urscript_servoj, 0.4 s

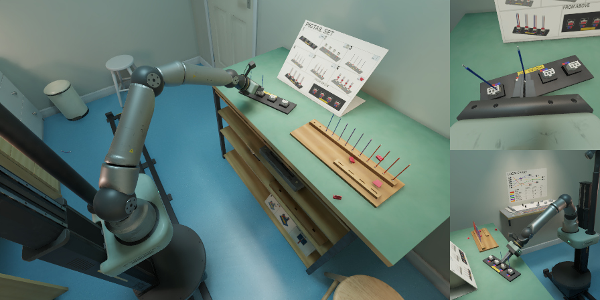R joints -46 53 -35 75 20 8 12, 787 291 61, 81 7 -59, 9 -100 0, 2. Torso joints 377. Base. Camera 224 -435 697, 26 58 -77, 87 -49 -8
servoj([-0.8000, 0.9200, -0.6106, 1.3044, 0.3456, 0.1439, 0.2136])
rq_move(250)
set_torso([0.377])
set_base([0.000, 0.000, 0.0000])

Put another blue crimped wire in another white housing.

servoj([-0.7990, 0.9228, -0.6089, 1.3050, 0.3460, 0.1407, 0.2139])
rq_move(216)
